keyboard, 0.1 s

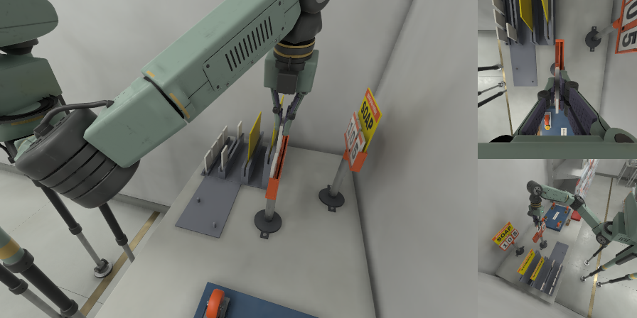R 100 231 432, 6 98 20, 96 0 -28, 6. Base. Camera 562, 1 61 79, 100 -2 0

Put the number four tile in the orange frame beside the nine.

> f2 w1 x6
